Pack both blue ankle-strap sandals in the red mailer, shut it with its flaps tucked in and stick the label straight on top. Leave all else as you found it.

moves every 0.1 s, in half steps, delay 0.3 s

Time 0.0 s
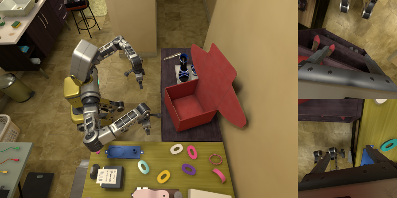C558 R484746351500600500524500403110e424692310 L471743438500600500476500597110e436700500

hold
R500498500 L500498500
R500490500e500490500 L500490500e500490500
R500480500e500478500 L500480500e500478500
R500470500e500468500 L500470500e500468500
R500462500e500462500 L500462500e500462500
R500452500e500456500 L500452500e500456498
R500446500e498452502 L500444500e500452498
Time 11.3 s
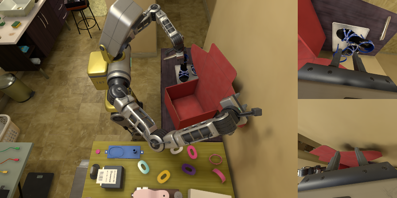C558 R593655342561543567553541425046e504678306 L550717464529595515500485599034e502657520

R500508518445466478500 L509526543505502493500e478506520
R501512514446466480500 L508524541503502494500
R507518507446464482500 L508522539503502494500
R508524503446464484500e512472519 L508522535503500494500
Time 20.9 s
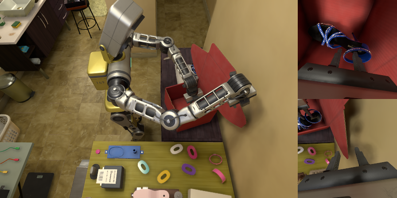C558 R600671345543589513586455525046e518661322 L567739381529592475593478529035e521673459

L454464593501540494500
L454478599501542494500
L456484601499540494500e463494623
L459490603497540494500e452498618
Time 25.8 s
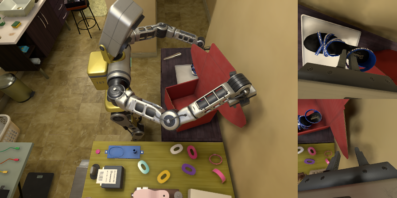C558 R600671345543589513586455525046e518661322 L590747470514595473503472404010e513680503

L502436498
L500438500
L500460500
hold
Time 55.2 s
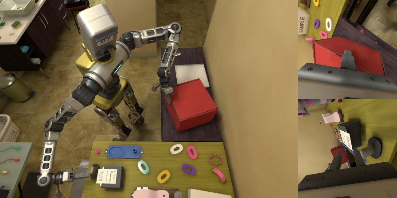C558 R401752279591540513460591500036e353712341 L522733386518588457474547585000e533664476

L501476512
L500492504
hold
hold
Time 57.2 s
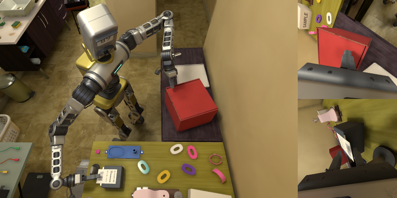C558 R415758278590540519459591500033e359716336 L528718405517588456475547585000e523658500

R498480500 L560492558
R498456500 L549494547
R498442500 L527496527
R502438504502498500500
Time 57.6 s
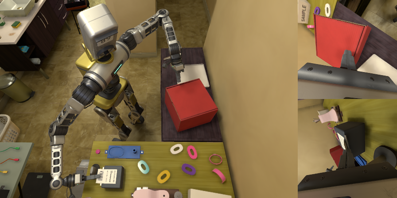C558 R415757278590539519460592501000e358716337 L541716417517588456475547585000e516661510

R520434520504492496500 L500500500
R540432540505486491500
R557438560507482489500e491494511
R568444571509480489500
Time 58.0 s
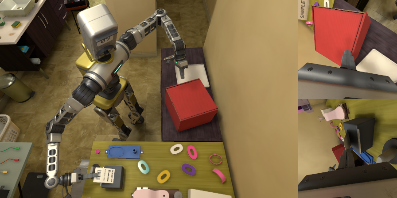C558 R415745279590539520460591501000e355713338 L546716422517588456475547585000e512662514

R575452577509478489500
R579454576509478489500
R578458574507480489500
R580460574505480489500
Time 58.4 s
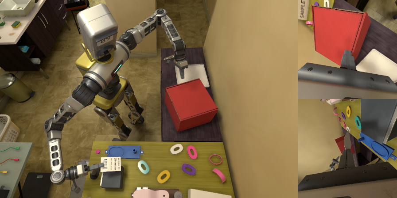C558 R428732292589532534466594501000e353711340 L546715422517588456475547585000e513662514

R580464572505482491500e516510482
R582466570505484493500
R584468569504486496500
R586470569502488496500
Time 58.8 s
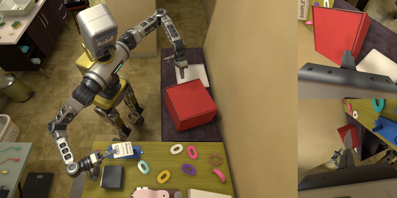C558 R446723308584523548473596500000e356715340 L546716422517588456475547585000e513662514

R586474569500488496500
R586474567500490498500
R588476567498492500500
R588478567498494500500
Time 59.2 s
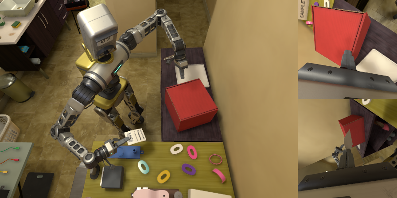C558 R464716323580519557476597500000e361717334 L546716422517588456475547585000e513662514

R589480565496494500500
R589482563494496503500
R591486563494498505500
R591488565495500507500
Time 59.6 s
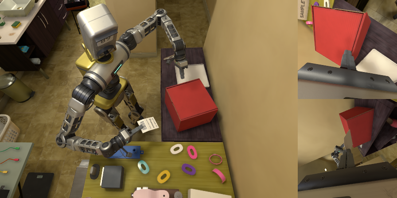C558 R483711338576520562477597498000e372718322 L546716422518588456475547585000e513662514

R591490563493502509500
R591492563493502509500
R593494562491504509500
R593496564491504511500
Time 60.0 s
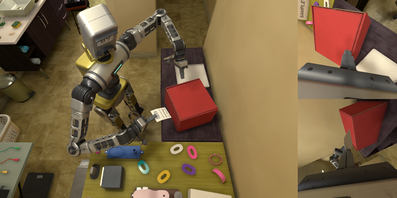C558 R502708352573525563473596494000e391718311 L546716422518588456475547585000e513662514

R593498564489506513500
R593502564490508515500
R593504564488510517500
R591506565488510517500
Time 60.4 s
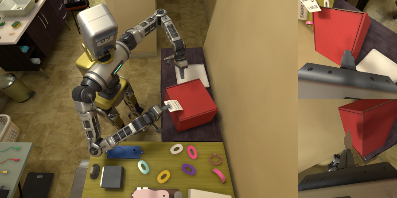C558 R522706366572534561466593489000e418721311 L546716422518588456475547585000e513662514

R591508565486512520500
R587510565486514520500
R579508558488514519500
R563508546490512515500
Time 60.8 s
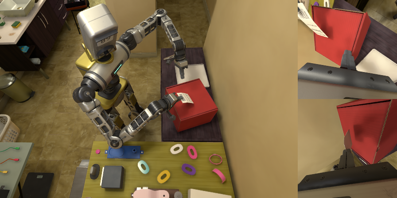C558 R541707380571547553454587484000e444719321 L546716422518588456475547585000e513662514

R537506524493506509500 L500500500
R513504507
hold
R500500498500502500500
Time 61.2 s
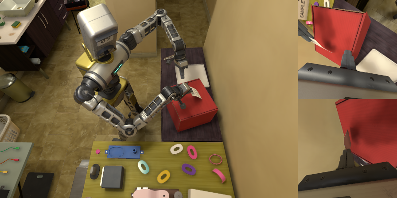C558 R556708391568559543442579482000e463711334 L546716422517588456475547585000e513662514

hold
hold
R498522498
R493544495
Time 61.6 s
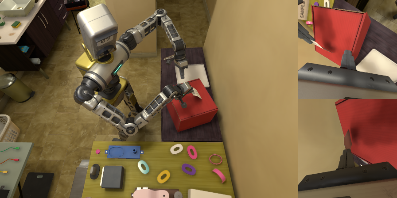C558 R556709391568560542441579482000e465710336 L546716422517588456475547585000e513662514

R485552492
R481546492
R481544494
R483540496
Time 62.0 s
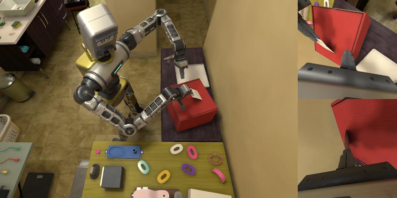C558 R556714391568560542441579482000e463713335 L546716422517588456475547585000e513662514

R487534495
R492526497
R496516498
R496506498
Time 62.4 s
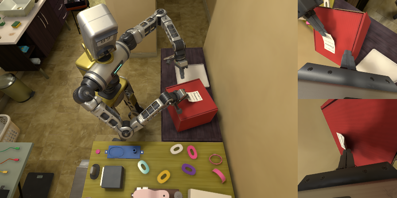C558 R552723390568560542441579482000e457718334 L546716422517588456475547585000e513662514

hold
hold
R500500500500500500513
hold
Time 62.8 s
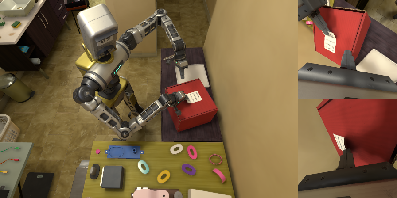C558 R551726389568560542441579482000e455720334 L546716422517588456475547585000e513662514

hold
hold
L504502496
L521506474e525486471
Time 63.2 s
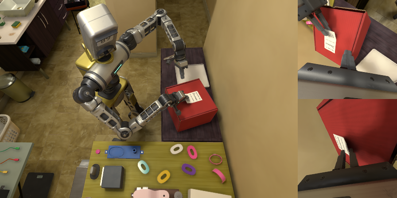C558 R551726389568560542441579482013e455720334 L546716422517588456475547585000e513662514

L543510449e545480447
L559512429e556484426
R498500498 L566514421e557488413
R491490493 L569516416
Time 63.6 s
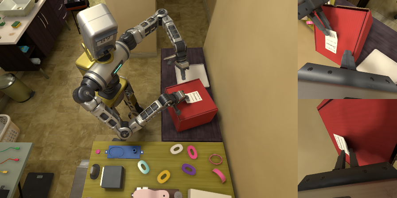C558 R551726389568560542441579482013e455720334 L549716418517588456475547585000e515661511

R484484484 L564522421
R478478468 L544536439
R477474456 L522548463
R478472448 L510542485
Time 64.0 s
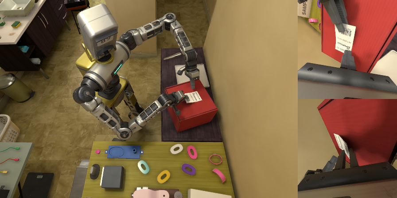C558 R550725388568560542441579482013e454720333 L563720401517588457475547585000e526658493

R482472442e481482456 L504528496
R483474439 L500514500
R484476445 L498502500
R491486469 L498488500
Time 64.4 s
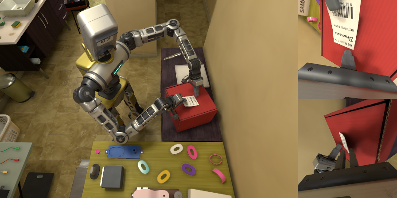C558 R545720379568560542441579482013e451719327 L568728394517588456475547585000e531662483

R497494490 L494476499
L469480491
L442496482e498482500
L450514483
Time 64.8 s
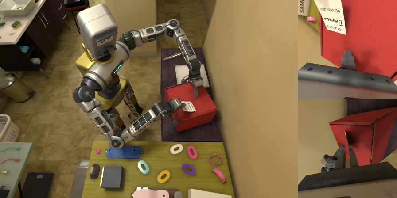C558 R542716369568560542441579482013e447716320 L567728394517588456475547585000e531663483

L477524492
L494520499
L498506500
R500500500 L500488500
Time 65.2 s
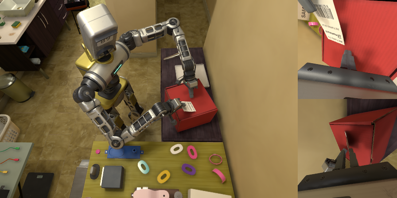C558 R542715369568560542441579482013e447716320 L558728391518588456475547585000e531660483

L496476498
L467482489
L442496482
L450514485
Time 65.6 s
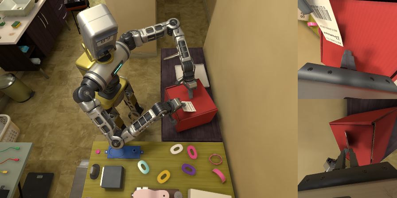C558 R542715370568560542441579482013e447716320 L558728391518588456475547585000e531661482

L477524492
L494520497
hold
L500488500
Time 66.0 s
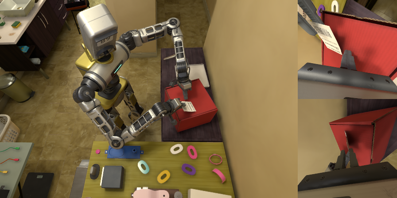C558 R542715370568560542441579482013e447716320 L549728388518588456475547585000e531659482

L500476500
L500480500
hold
hold
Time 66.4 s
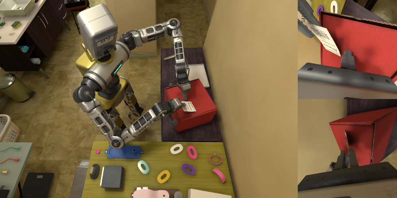C558 R542715370568560542441579482013e447716320 L549728388517588456475547585000e531660481

hold
R506488477498500504540 L500500500500500500540
R511476451499500508540 L498496502
R517468430497500510540 L496478515
R518464424497500510514 L491456531e485476532
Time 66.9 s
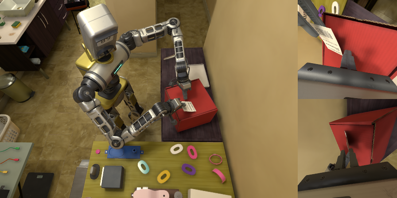C558 R542715370568560542441579482013e447716320 L549727388517588456475547585000e531659481

R517464430497500508500 L487444552
R512472444497500508500 L483442566
R507486469 L484448578
L485456582
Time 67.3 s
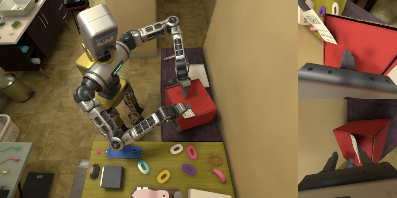C558 R545709356564565541436575481060e450709315 L548722391518588456475547585000e529657485

L486466574
R500500500 L488474560
L493484533
hold
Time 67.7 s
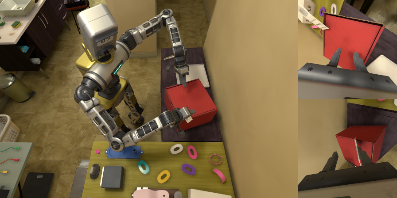C558 R547705349561568541433572480060e452704313 L544711407518588456475547585040e521656502

hold
L502502500
hold
R500500500500500500460 L500500500500500500460
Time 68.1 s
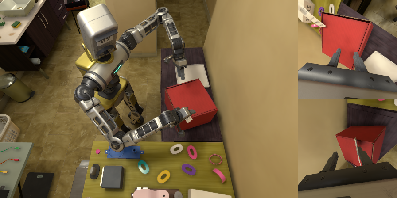C558 R547705349561568540433572480060e452704313 L543707415518588456475547585040e516657509

R500500500500500500460 L500500500
R500500500500500500460
R500500500500500500478
hold
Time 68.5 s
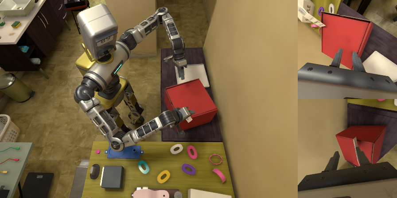C558 R547705349561568540433572480036e452704313 L543707415517588456475547585016e516657509

hold
L502500500500502500500
L516504502496510500500
L532508503492518501500
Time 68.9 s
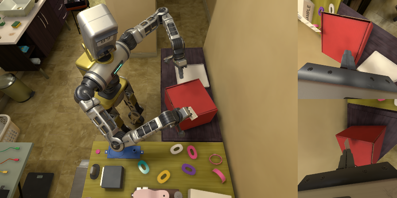C558 R547705349561568540433572480000e452704313 L543707415517588456475547585000e516657509

L545512505490524501500
R500500502 L551514505488528501500
R506498515492508497500 L553514504486530501500
R509496531485518492500 L551514505486530501500
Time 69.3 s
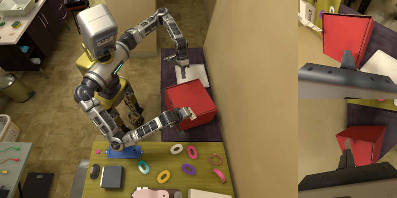C558 R547705349561568540433572480000e452704313 L548708416513587452483550585000e516658510

R510492541481524488500 L551514507486530501500
R511492545479526488500 L549514505488530499500e521508474
R516492555479526488500 L545512503490528499500e523504469
R517496565481524488500 L539510504490522501500
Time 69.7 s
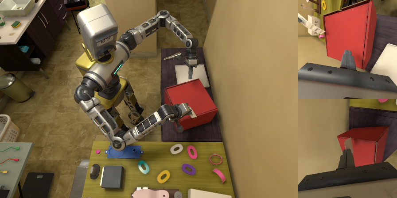C558 R548705353567568530435573480000e453705314 L559711417500581442500558581000e517662508

R516502573487518489500 L523506504494514501500
R514510579493510491500e532502551
R515516581497504494500 L500498500500500498500
R515518581502502496500
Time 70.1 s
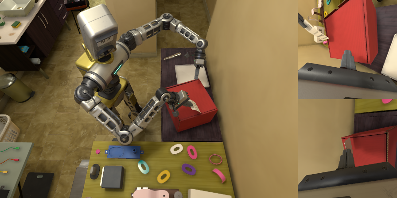C558 R551704365576565507437576481000e460705322 L568714417488576437513564575000e522664502

R514520577502500496500
R513516565
R506508538
R501502514
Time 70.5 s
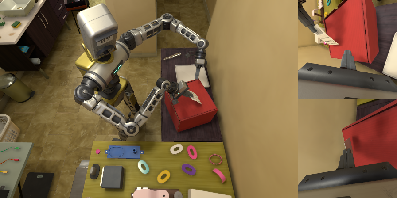C558 R555707383579562503440578482000e466706333 L568713418488576437515565575000e522664501

hold
hold
R498522500504496500500
R494544499506492501500e478522480
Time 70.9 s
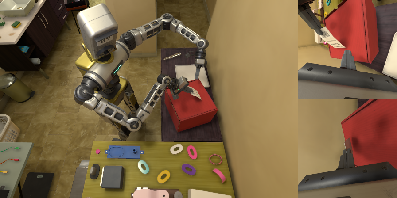C558 R556709390579561503441578482000e469707340 L568713418488576437514565575000e522664501

R485552496504492502500
R479546494
R479542496
R483538496
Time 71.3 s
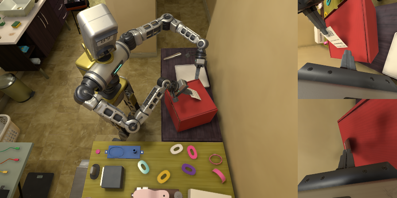C558 R555715389579561508441579482000e467709338 L568713418488576437514565575000e522664502

R487534495
R492528497
R496516498
hold
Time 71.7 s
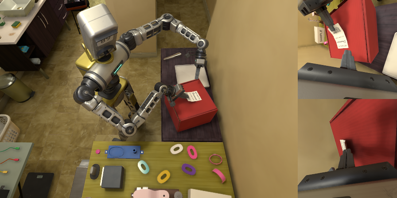C558 R551723389579561509441579481000e461715336 L568713418488576437514565575000e522664502

hold
L500508478
L501516454
L501524434
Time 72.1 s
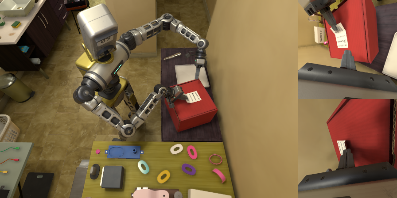C558 R551726388579561509441579481000e459717335 L568713418488576437514565575000e522664502

L500526424
L500532424
L501534430
L500538448
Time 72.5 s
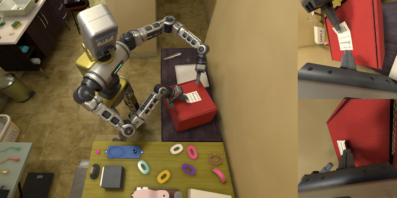C558 R551726388579561509441579481000e459717335 L568717407488576437514565575000e526665496

L501536468
L501532486
L500524496e505504489
L500514500
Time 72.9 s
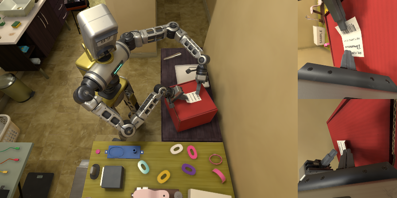C558 R551726388579561509441579481000e459717335 L568725394488576437514564575000e530668485

L500502500
L500490500
L496478500
L475480493
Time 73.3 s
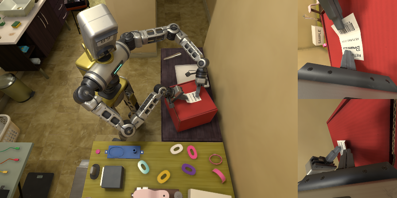C558 R550726388579561509441579481000e459717335 L568729393488576436515565575000e531669482

L456494487
L463514488
L483526496
L494522499
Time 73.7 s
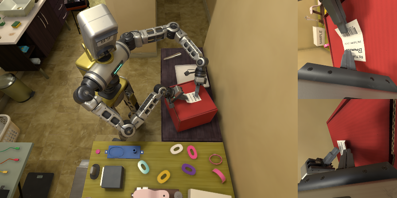C558 R550726388579561509441579481000e459717335 L564726392488576437515564575000e531668484

hold
hold
R500498500502500500513
hold
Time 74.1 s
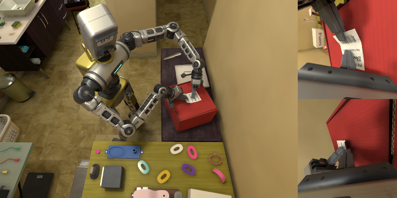C558 R550726388579561509441578481000e459717335 L561729391488576436515565575000e530669485

hold
hold
hold
hold
R496500498
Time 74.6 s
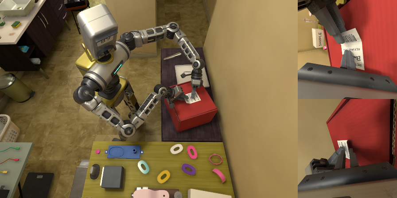C558 R551726388579561509441579482013e459717335 L560729391488576437515565575000e530669485

R485498496e495498488
R479496492
R477494490
R472492483
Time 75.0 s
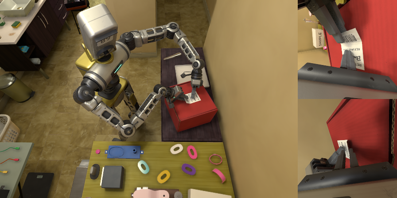C558 R550726388579561509441579482013e459717335 L560729391488576436515565575000e530669485

R467486473
R466480463
R467478457
R467478457e475490458
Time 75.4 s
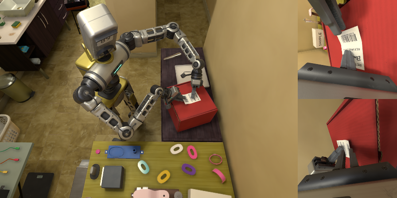C558 R545725386579561509441579482013e456717331 L560729391488576436515565575000e530669485

R469480459
R477484468
R488494485
hold
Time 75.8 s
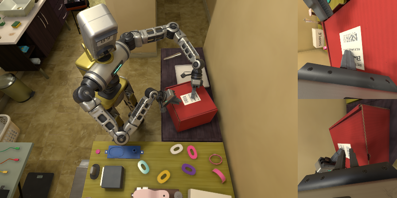C558 R537720378579561509441579482013e450717324 L560729391488576436515565575000e530669485

hold
hold
hold
R502500500
hold
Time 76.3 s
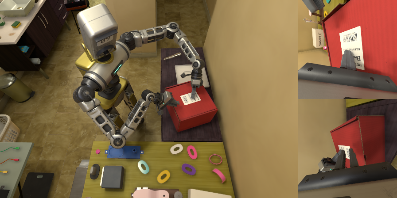C558 R534718374579561509441579482013e447716320 L560729391488576436515565575000e530669485

R502500500
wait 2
R499494486500500500540 L502490500
R497486474500500500540 L498480498
R494478464500500500532 L477476492
R494474458 L454484485
R493474456 L446498482
